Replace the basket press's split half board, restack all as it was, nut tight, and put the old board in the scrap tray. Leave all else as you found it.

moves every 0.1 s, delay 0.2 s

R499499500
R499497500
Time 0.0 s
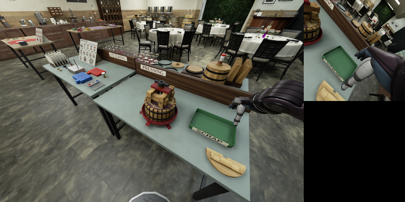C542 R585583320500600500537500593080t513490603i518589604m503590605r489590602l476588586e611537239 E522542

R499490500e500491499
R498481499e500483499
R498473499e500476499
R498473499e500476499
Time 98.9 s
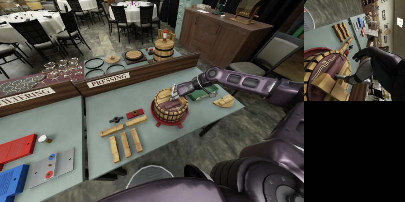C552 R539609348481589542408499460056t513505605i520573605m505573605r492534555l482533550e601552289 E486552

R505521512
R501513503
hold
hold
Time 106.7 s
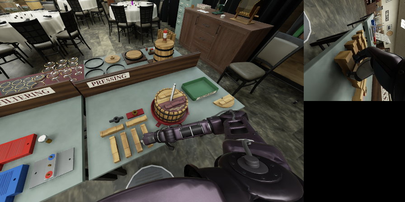C552 R492663302480586546408500460026t514518604i520557605m506557605r492536547l482535543e580592295 E486552

hold
hold
R499500500t501519495i499491498m499491497
R499500500499500499500t500506499i500497499m500497499
Rt500499500i500501500m500501500
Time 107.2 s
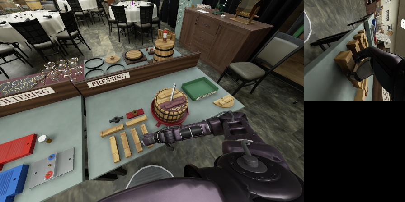C552 R492664302480586546408500460026t513518604i520557605m506557605r492536547l482535543e580593294 E486552

Rt500497500i500503500m500503500
R499500500t500496500i500505500m500505500
Rt500490500i500512500m500513500r500499503l500500502
Rt500493500i500510500m500510500l500499503
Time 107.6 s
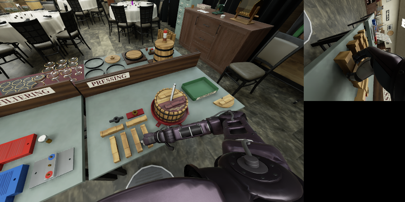C552 R492664302480587545408500460031t513515604i520559605m506559605r492536547l482535543e579593295 E486552

R499499500t500499500i500503500m500503500r500498506l501498505
R499489500t500496500i500506500m500505500r500499503l500499503e502492504
R500476500501500501500e506486505
R504464502500502501500r500500502l500500501
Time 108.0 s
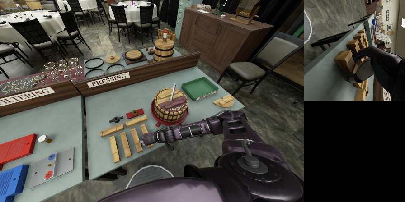C552 R492663302480587545408500460047t513509604i520568605m506568606r492534552l482533547e579592295 E486552

R510458505498505501500l500500501
R516458510495511502500
R520462514492515503500r500500502l500500501
R522469516491518504500l500500501
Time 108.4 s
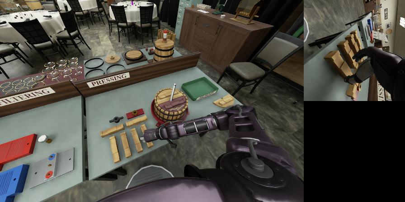C552 R495651303481587545407499464055t513505605i520573605m506573606r492534553l482533548e583586296 E486552

R521473516491519504500
R520477515491519504500r500500501l501500501
R519479515490519504500
R518481515490519504500
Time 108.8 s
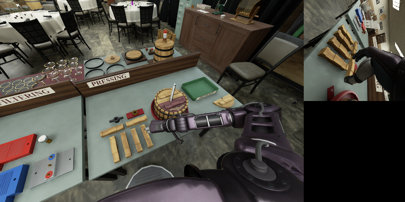C552 R504638310487592538401490490056t513505604i520574605m506573606r492534555l482533549e594576291 E486552

R518483515490519503500
R518484515491519503500
R518484515491519504500
R518484514491519504500
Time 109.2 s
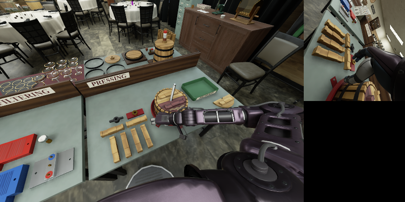C552 R510632315490595529402486513056t513505604i520574605m506573606r492534556l482533550e598571288 E486552

R518484515490519504500
R518484515490519504500
R518485516491519504500
R519486516491519503500
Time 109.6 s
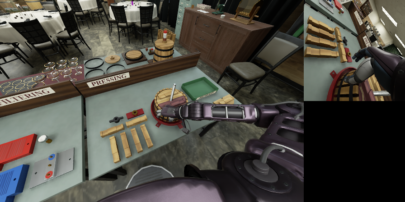C552 R518626321491598518410484542056t513505604i520574605m506573606r492534556l482533550e603565283 E486552

R519487517491519503500
R519487518490518504500
R519487519490518504500
R520488521491519504500
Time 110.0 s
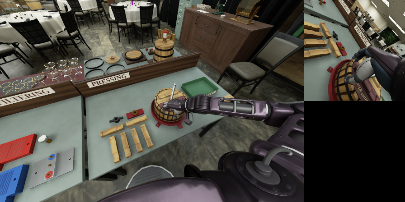C552 R526621327490599508424487564056t513505604i520574605m506573606r492534556l482533550e605561280 E486552

R521489523491519503500
R522491527491519503500
R522493531490519503500
R520502535492517503500
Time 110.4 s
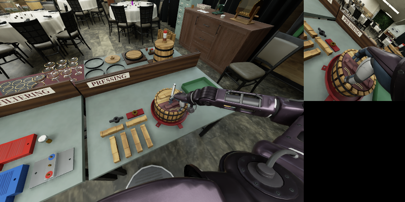C552 R534616336485599498443493582056t513505604i520574605m506573606r492534556l482533550e606558279 E486552

R517510538493514503500
R511520531496508502500
R505524520e490508515
R501519509
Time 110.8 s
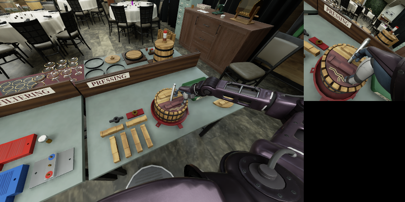C552 R541619348480598492459500591056t513505604i520574605m506573606r492534556l482533550e603561283 E486552

R499508503
hold
hold
hold
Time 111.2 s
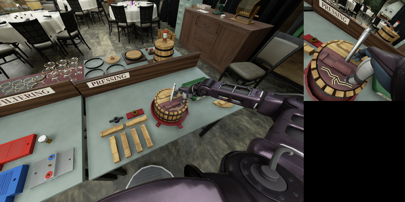C552 R541624351480598492460500592056t513505604i520574605m506573606r492534556l482533550e602562286 E486552

hold
hold
R499499499
hold
hold
R499499499
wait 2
R499512498500501499500t500505500i500495500m500495500
R500522498
R500520498500501499500t500505500i500495500m500495500
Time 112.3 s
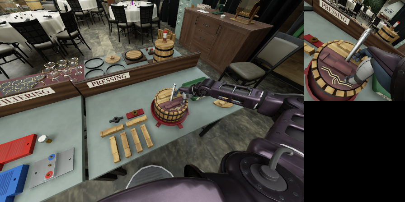C552 R541624351481598492460500592056t513505604i520573605m506573606r492534556l482533550e602562286 E486552

R499509499t500505500i500495500m500494500
Rt500504500i500495500m500495500
Rt500504500i500495500m500494500
Rt499504500i500495500m500494500
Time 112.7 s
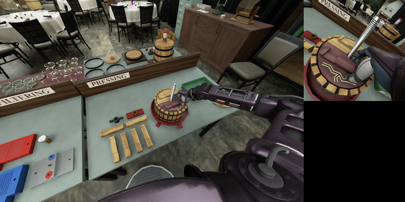C552 R541630350481598492461500592043t513511605i520567605m506566606r492534556l482533550e601564286 E486552

Rt499504500i500495500m500494500
Rt500504500i500495500m500494500
Rt500504500i500495500m500496500
Rt500502500i500495500m500500499
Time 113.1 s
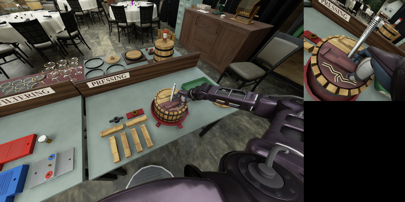C552 R541630350481598492461500592032t512515605i520561605m506559606r492534556l482533550e601564286 E486552

Rt500500499i500495500
Rt501511498i499496499m499493498r500500499
Rt502523494i498491497m499488496r500500497l500500498
Rt503532489i498487495m499484494
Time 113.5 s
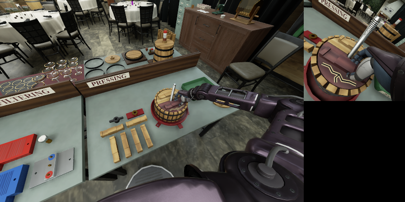C552 R541630350481598492461500592030t512515604i521557606m506559605r492534556l482533550e601564286 E486552

Rt503531490
Ri498486496r500500498l500500498
R499494500i498486496r500500498
R499484500r500500498l501500498
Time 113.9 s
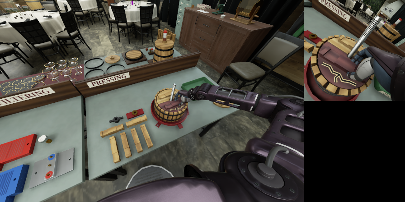C552 R541630350481598492461500592026t513518604i520557605m505557605r492534553l482533547e601564286 E486552

R499475500
R499469499r500500498l500501498
R502467495500499500500
R508464490500497501500
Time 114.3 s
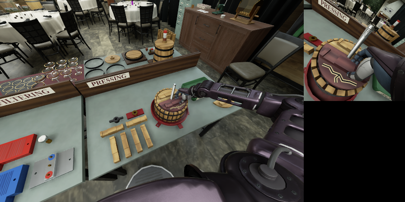C552 R541624350481598492461500592026t512518604i520557605m505557605r492534551l483533546e602562285 E486552

R519468481499493501500r500501498l500501498
R531476473499488501500
R539489468499484501500
R543501469499481501500
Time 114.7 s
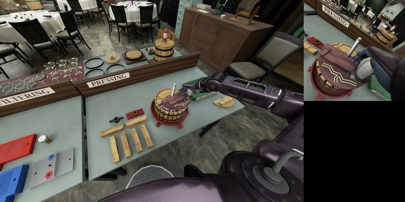C552 R548612345482598490454500589026t513518604i520557605m505557605r492534548l482535543e607556277 E486552

R542512474498480501500t502530489m500485494r499501499
R539521480498480502500
R536528485498480502500
R534532488499480502500
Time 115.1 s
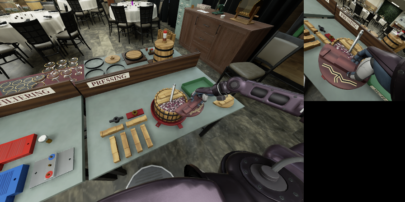C552 R564615334483597484433501574026t512518604i520557605m506557605r491535547l482535543e611551267 E486552

R533536490499479501500
R535539490500480501500
R535541491499481501500
R535542491500484501500
